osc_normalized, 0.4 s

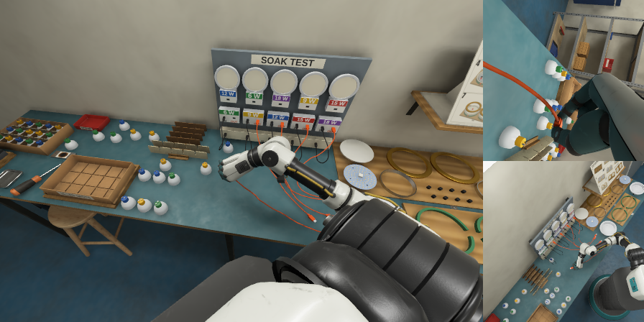R 440 -254 153, 78 8 -62, -16 98 -7, 1, tips 15 36 124, 15 59 126, 6 45 63, -10 42 56, -22 42 51. Base. Head -36 50. Camera 53 -51 717, 52 -38 -77, -59 -81 0

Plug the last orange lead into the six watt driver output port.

[0.274, -0.362, 0.114, 0.008, -0.035, -0.451, 1.00, 0.000, 0.000, 0.000, 0.000, 0.000, 0.000, 0.000, 0.000, 0.000, 0.000, 0.000, 0.000, 0.000, 0.000, 0.000, 0.000, 0.000, 0.000, 0.000, 0.000]
